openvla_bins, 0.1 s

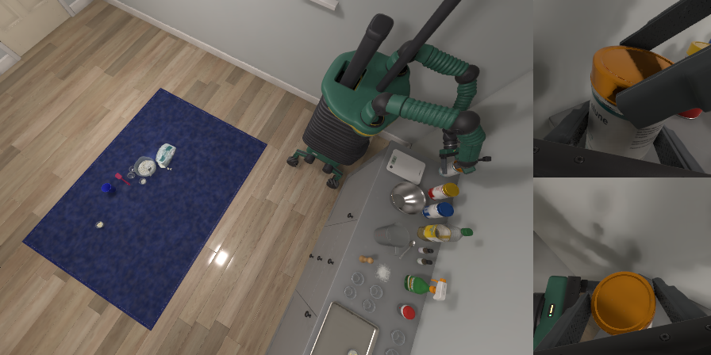R 1164 -74 1214, 65 4 76, 26 93 -27, 84. L 1160 -40 1288, 14 98 14, -98 16 -9, 77. Base. Camera 2012, 4 -29 -95

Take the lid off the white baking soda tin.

128 127 125 128 128 128 174 128 128 128 128 128 128 155 128 128 128
